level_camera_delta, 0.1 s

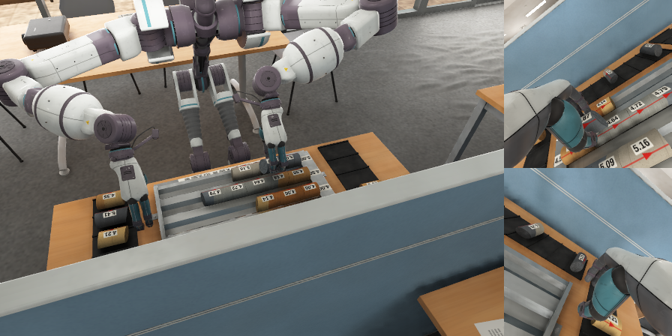R -314 778 596, 2 99 -11, 30 -11 -95, 49, tips 21 24 154, 30 92 155, 6 93 155. L 55 762 789, 2 99 -10, -28 10 95, 41, tips 22 -28 153, 30 -89 155, 6 -89 154. Base. Camera 873, -1 71 71, 100 1 0

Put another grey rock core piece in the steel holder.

R441502483500501500501t500500500 L440500479500499500485t503469492i500520495m500511497 B500500500
